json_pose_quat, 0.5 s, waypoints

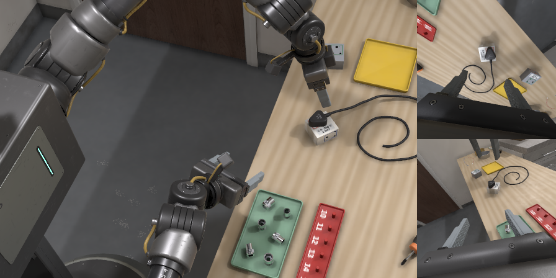R 447 281 148, 23 82 -53, 96 -27 0, 80. L 558 520 180, 23 11 -97, -43 90 0, 82. Camera 741 -382 1345, -27 49 -83, 93 35 -9
{"right": {"position": [0.447, 0.281, 0.148], "rotation": [0.294, -0.697, -0.528, -0.386], "gripper": 0.080}, "left": {"position": [0.558, 0.520, 0.180], "rotation": [0.125, -0.218, 0.967, 0.027], "gripper": 0.082}}

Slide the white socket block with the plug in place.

{"right": {"position": [0.447, 0.282, 0.147], "rotation": [0.293, -0.698, -0.528, -0.385]}, "left": {"position": [0.565, 0.519, 0.115], "rotation": [0.154, 0.181, 0.971, -0.036]}}
